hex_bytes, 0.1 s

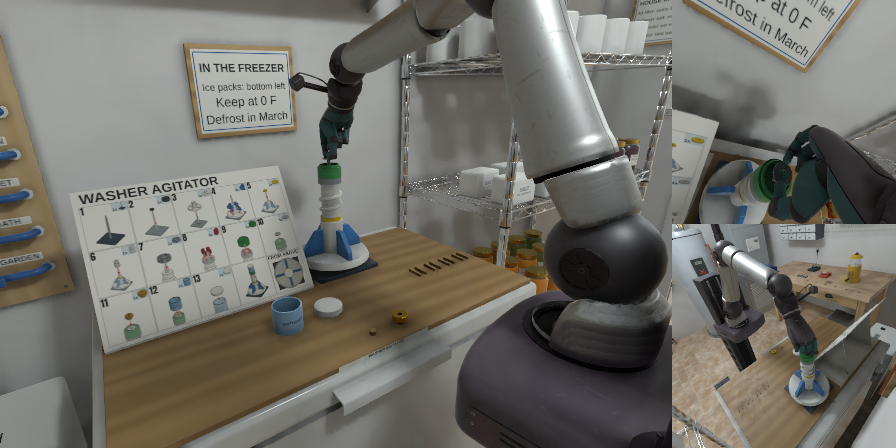R -24 148 910, -7 100 -2, -21 1 98, 17, tips 16 22 107, 18 61 109, 6 45 64, -10 42 57, -22 42 52. Base. Camera 432, -1 33 95, 100 4 0

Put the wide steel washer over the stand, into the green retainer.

8087F07FF800800800FC2800800800800800800800800800800800800800800800800800800
